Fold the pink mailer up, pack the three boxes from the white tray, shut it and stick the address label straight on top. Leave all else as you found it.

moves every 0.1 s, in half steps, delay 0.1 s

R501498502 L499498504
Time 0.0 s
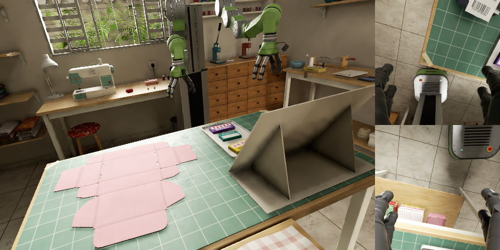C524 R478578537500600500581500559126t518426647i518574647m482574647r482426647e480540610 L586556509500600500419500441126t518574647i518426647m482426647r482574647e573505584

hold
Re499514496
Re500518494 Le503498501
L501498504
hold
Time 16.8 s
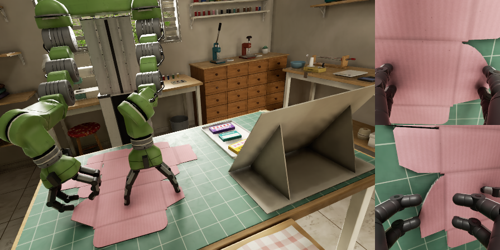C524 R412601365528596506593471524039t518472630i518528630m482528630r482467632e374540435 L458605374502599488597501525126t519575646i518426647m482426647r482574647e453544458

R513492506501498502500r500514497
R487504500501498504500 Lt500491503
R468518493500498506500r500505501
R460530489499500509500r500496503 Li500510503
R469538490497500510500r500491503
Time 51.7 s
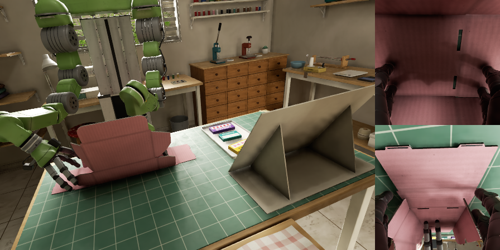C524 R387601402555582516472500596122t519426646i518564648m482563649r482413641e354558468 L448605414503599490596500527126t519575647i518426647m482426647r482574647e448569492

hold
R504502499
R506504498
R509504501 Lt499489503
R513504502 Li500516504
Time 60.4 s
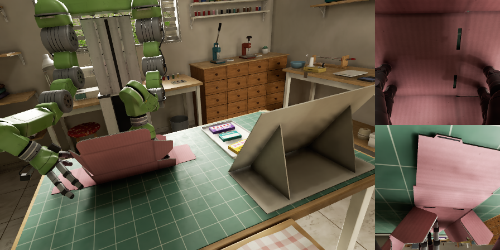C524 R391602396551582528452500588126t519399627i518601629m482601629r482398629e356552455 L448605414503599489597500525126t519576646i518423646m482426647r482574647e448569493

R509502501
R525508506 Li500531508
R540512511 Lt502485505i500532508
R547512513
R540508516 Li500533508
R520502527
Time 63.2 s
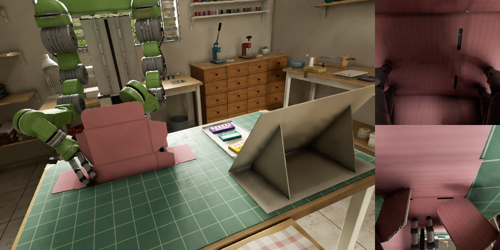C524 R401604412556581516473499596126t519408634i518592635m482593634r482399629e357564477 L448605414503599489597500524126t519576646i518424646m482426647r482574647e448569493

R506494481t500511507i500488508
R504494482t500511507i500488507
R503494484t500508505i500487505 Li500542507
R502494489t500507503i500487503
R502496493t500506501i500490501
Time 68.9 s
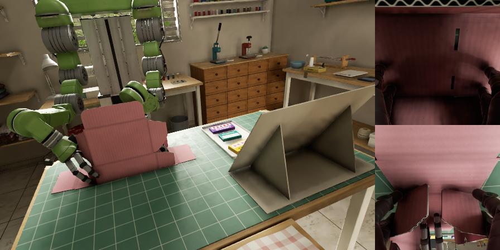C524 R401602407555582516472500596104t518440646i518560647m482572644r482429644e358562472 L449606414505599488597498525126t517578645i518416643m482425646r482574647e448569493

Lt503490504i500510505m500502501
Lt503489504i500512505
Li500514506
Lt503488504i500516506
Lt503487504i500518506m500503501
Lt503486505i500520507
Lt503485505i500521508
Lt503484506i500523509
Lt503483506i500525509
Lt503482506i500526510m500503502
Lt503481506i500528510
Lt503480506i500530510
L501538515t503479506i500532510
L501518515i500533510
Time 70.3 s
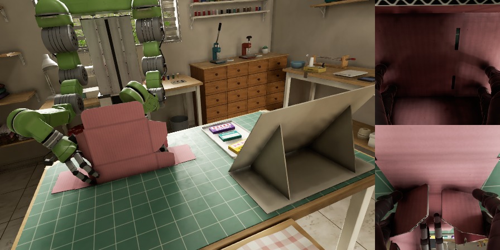C524 R401602407555582516472500596104t518440646i518560647m482572644r482429644e358562472 L448606414504599488597499525126t518578645i518418643m482426647r482574647e448569493

L504492518505498496500t503479506i500535510
L514464527508496497500t502482505i500534509
L525440535509498501500t500497501m500499500
R499506503 L536426540509508507500t498512497i500495499m500498499
L543432544506520511500t497516496i500478495
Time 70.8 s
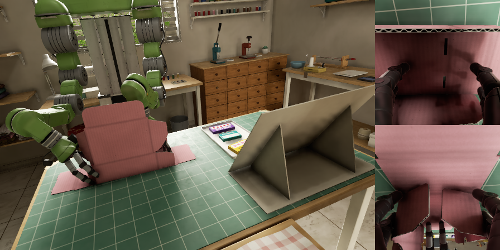C524 R401601406555582516471501596104t518440646i518560647m482572644r482431644e358562472 L450600418504600493596497526092t521557651i518449652m482428648r482574647e449566494

L546456539500536513500t498512496i500476494
Rm500447501 L546482528495550515500
L543496519490556514500
L539500514488556515500i500497499
L532502512484556514500
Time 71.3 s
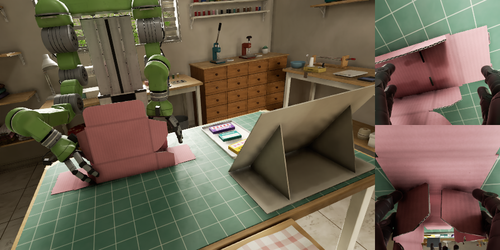C524 R402601406556582516471501596104t518440646i518560647m482571644r482431645e358562472 L462588428489599494599510491126t519573647i518428647m482426647r482574647e455557501

L526504508481556513500
L521506505479554512500
L518506502477552513500
L515508501475552513500
L515510501473552514500
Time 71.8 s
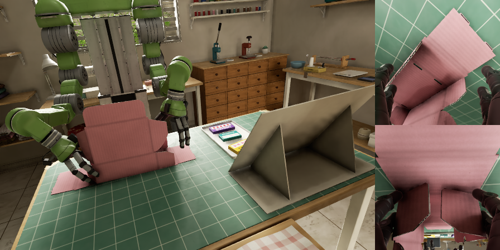C524 R401601406556582516471501596104t518440646i518560647m482571644r482431645e358562472 L469589429471595486579515441126t519574647i518426647m482426647r482574647e459558504

L513510500473552514500
L513510500473550514500
L512510498473550514500
L510510499474546511500
L506504500483528506500
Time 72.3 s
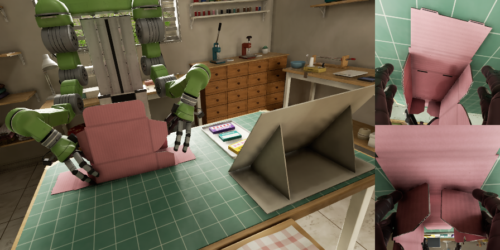C524 R402601406556582516471501596104t518440646i518560647m482571644r482431645e358562472 L472592429451586482541505409126t519574647i518426647m482426647r482574647e464558503

Le501462502
L500500500500500500500
L498500501
hold
hold
hold
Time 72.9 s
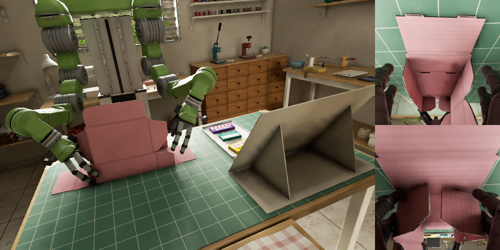C524 R402601406556582516471501596104t518440646i518560647m482571644r482431645e358562472 L472592428446583483529499404126t519574647i518426647m482426647r482574647e465557502

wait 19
Lt500503499i500497499m500497499r500502499
Lt500511494i500489494m500489494r500511494
Lt500521487i500479488m500479488r500521488
Lt500523483i500476484m500476484r500524484
Lt500518486i500481487m500481487r500519487
Lt500508492
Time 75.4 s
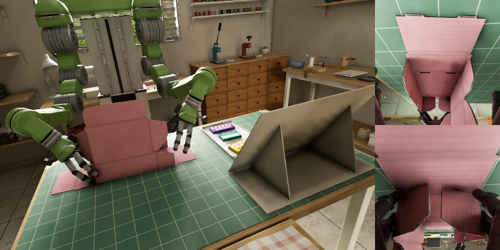C524 R402601406556582516471501596104t518440646i518560647m482571644r482431644e358562472 L472592428447583483529499404126t519597632i518405634m482405634r482595634e465557502

Lm500496496r500504496
hold
hold
hold
hold
hold
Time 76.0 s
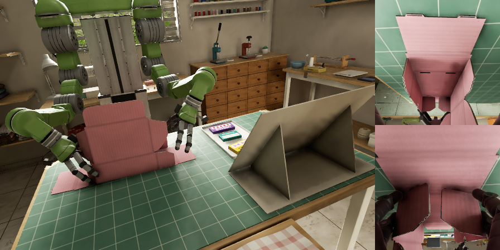C524 R402601406556582516471501596104t518440646i518560647m482571644r482431644e357562472 L472592428447583483529499404126t519601627i518398629m482399629r482602629e465557502

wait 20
R499512503 L481522494501502502500
R499514503 L463544486501502504500
R499516503 L454544485
R499518503 L457530488
R499518503 L472514493
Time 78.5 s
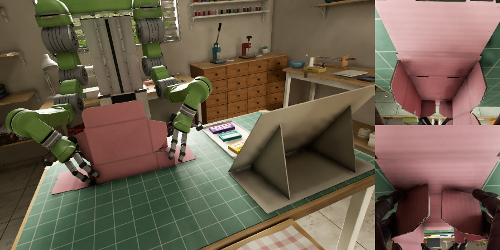C524 R402601406556581516471501596104t518440646i518560647m482572644r482431644e357562472 L465600426445582484528500404126t519601627i518398629m482399629r482602629e464561502

R499520504e502514499 Le496502501
R499520504e502514499
R499520504e502512499 Le500498500
hold
hold
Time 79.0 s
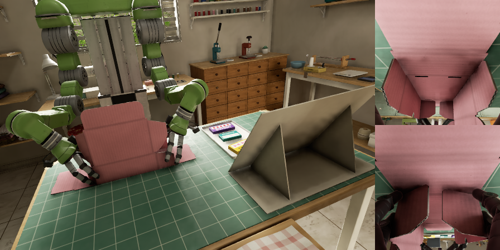C524 R401602406556581516471501596104t518440646i518560647m482572643r482430644e357563471 L463601425445582484528500404126t519601627i518398629m482399629r482602629e462562503

hold
hold
hold
L499502498
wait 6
Lt500493508i500508507m500506506r500493506
Lt500484513i500512509m500511508r500489508
Lt500481514i500513509m500513509r500487509
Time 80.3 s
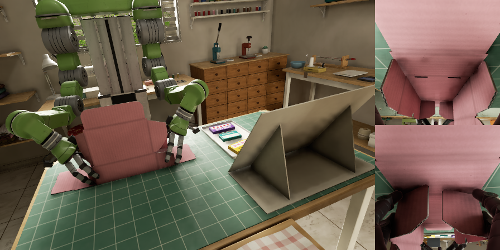C524 R401602406556581516471501596104t518440646i518560647m482572643r482430644e357564471 L463601425445582484528500404126t519600629i518399630m482399630r482601629e462562503

Lt500485510i500513509m500513509r500487509
Lt500490506i500514508m500514508r500486508
Li500514507m500514507r500486507
Lt500498501i500509504m500513506r500486506
Li500508503m500514506r500486506
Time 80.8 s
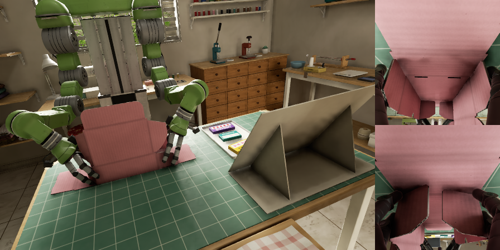C524 R401602406556581516471501596104t518440646i518560647m482572643r482430644e357564471 L463601425445582484528500404126t519579644i518418643m482417642r482583642e462562503

Lt500499500i500507502m500515505r500485505
Lt500498501i500506502m500515505r500485505
Lt500496501i500506501m500512503r500485504
Lt500495502i500505501m500509502r500486503
Lt500495502i500505501m500507502
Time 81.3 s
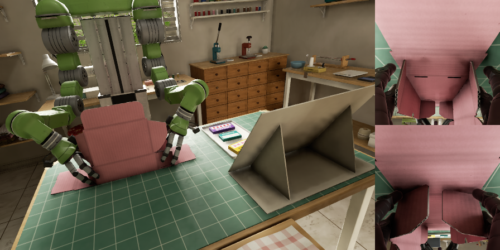C524 R401602406556581516471501596104t518440646i518560647m482572643r482430644e357564471 L463601425445582484528500404126t519575646i518430648m482433649r482567648e462562503

hold
hold
hold
hold
hold
hold
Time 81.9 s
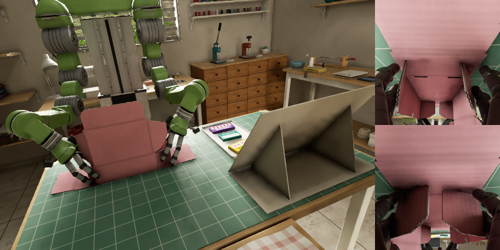C524 R401602406556581516471501596104t518440646i518560647m482572643r482430644e357564471 L463601425445582484528500404119t519570648i518435648m482434649r482564649e462562502

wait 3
L497500499
hold
L497502499
L496502499
L493500498
L491500499
L488500496
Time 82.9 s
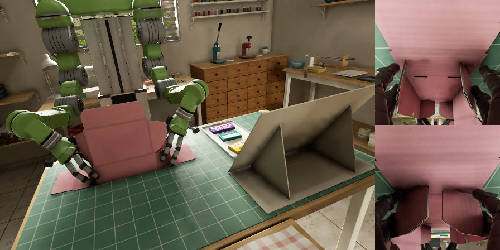C524 R402602406556581516471501596104t518440646i518560647m482572643r482430644e357564471 L463601425445582484528500404119t519570648i518435648m482433649r482563649e462562502

L481500494
L474500492
L469500490
L466500487t500496500i500504500
L461500486m500506502r500490502
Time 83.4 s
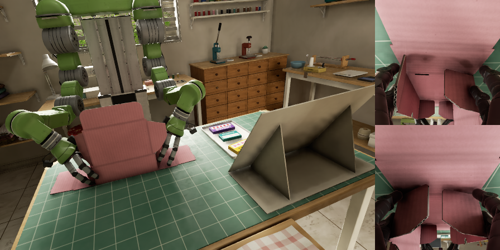C524 R401602406556581516472501596104t518440646i518560647m482572643r482430644e357564471 L460601424446582483530500405119t519570648i518435648m482434649r482563649e461562503

L460500484t500496501i500504500m500506502r500489503
L461500486t500495500i500504500m500505501r500487503
R510518509 L465498491t500495500i500504500m500505501
L469498496t500496500i500504500m500505501
L472498504
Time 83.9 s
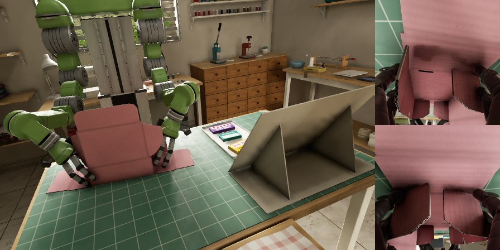C524 R400602405556581515475499597105t518440646i518561647m482572643r482429644e357564471 L455601421446582481534501406105t519563648i518441649m482439651r482572646e460565502

L474500509t500494500i500504499m500504501
L476500511
L479498507t500494499i500504499m500502500
Ri500499500 L486498503t500494499i500505499
Lt500494499i500505499
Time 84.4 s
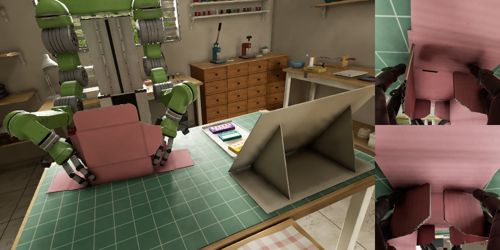C524 R400602405556581515475499597105t518440646i518561647m482573643r482430644e357564471 L454601422447582481535501406094t519556648i518446648m482444652r482578644e459566504

Rt500501501 Lt500493499i500504499
R498500501500500500500 L498500501500500500500t500494499
Rt501502500 Li500503499
R503502501t501503500 Li500503500m500502500
Li500501500
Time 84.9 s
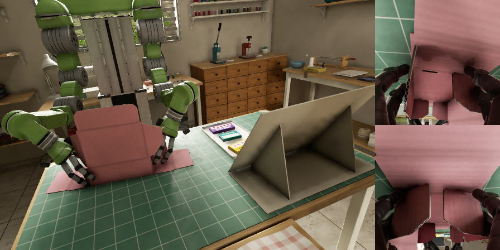C524 R399602405557581515476499597104t518440647i518560647m482573643r482430644e357564471 L454602423447582480538502407078t519546646i518452646m482444651r482565648e459566505

Rt500503500 Lt500501500i500500501
Rt500504500 Lt500502500m500502500
R510510509498494501500 L492496503498512501500m500503501
R518520515497490503500 L492496503496522501500m500504500
R521522516t500503500 L502496506496522501500m500505500
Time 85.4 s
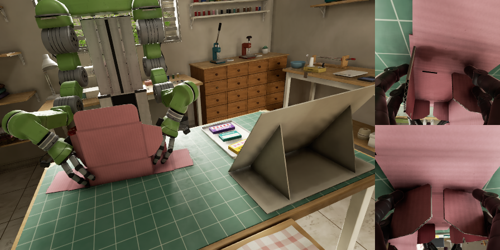C524 R399602405556581515475500597102t519442646i518560647m482573643r482430644e357564471 L455601423447583481535501407079t519547646i518452647m482445651r482565648e459566504

R519520517498492501500 L517494505m500505500
R515520514498492501500t500503500 L534488507m500505501
L550480510497510497500m500507501r500492502
Rt500503500 L560470514503500490500i500502499r500495501
L561460516509490484500i500501499
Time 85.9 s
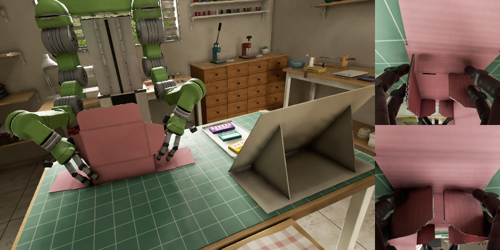C524 R401602406556581516473500596101t519443646i518560647m482573643r482430644e357564471 L460600425445582484528500404079t519547646i518452647m482447651r482557650e462563502

L548462515515478484500m500505500
L526478508515476488500i500499500m500504500
Lm500504500
hold
R500500500500500500500 L500500500500500500500
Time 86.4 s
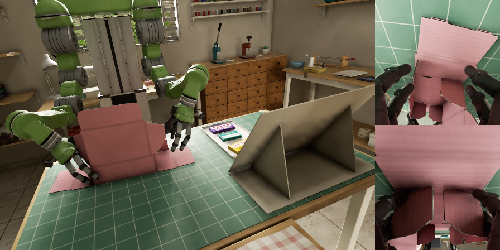C524 R401602406556581517472500596100t518444646i518560647m482573643r482430644e358564471 L472593428456589485541505409078t519547646i518453646m482454652r482554650e464559502

Rt500502501
hold
hold
hold
R501512508498498501500t499500500 L505496507504490499500
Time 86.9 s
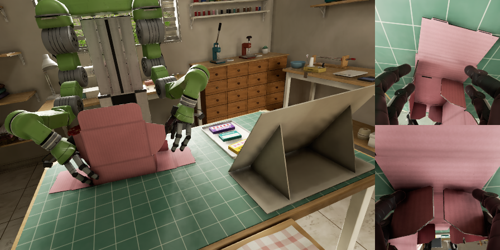C524 R401602406556581517472499596099t519445646i518560647m482573643r482430644e358563471 L472593428456589486541506409079t519547646i518453646m482455652r482554650e464559502

R501520510496498501500 L510494511509478495500
R500520511t500499500 L510492511514466493500
R500520511 L507492508518458491500
L506490506520456491500
Ri500501500e500510513 L505490507520456491500e492480501
